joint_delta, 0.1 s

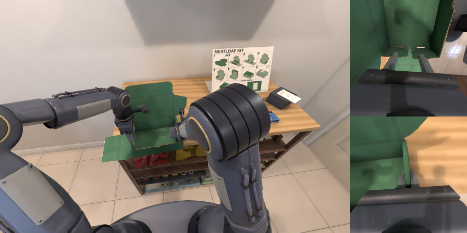R joints -59 42 -47 122 15 -1 4, 487 -89 29, 59 3 -81, 4 -100 -1, 10. L joints -2 30 17 97 -31 65 -56, 464 139 84, 1 0 -100, -100 0 -1, 58. Torso joints 471. Base. Head -8 47. Camera 49 -11 624, 68 -10 -73, -14 -99 0

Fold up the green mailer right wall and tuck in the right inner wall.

R498515500505509478508490 L499493503493508518495501 T499 B500500500
